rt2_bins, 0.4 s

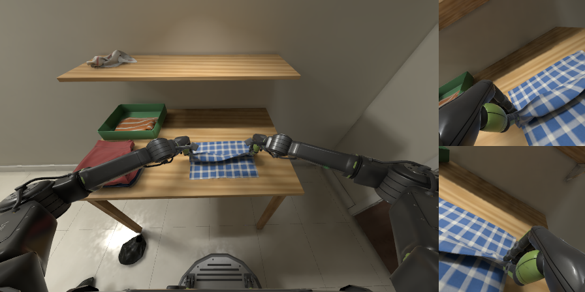R 583 -159 76, 14 18 -97, 99 -1 14, 0, tips 15 34 124, 22 47 125, 4 46 125, -12 47 122, -28 49 109. L 546 132 98, 16 -19 -97, -99 0 -16, 0, tips 16 -42 124, 17 -52 126, 4 -45 125, -13 -47 122, -27 -49 110. Base. Head 0 46. Camera 104 0 605, 69 0 -72, 0 -100 0

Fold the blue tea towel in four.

0 119 127 120 128 131 128 255 128 128 128 128 128 128 128 128 128 128 128 128 128 128 128 115 127 116 131 130 131 255 128 128 128 128 128 128 128 128 128 128 128 128 128 128 128 128 128 128 128 128
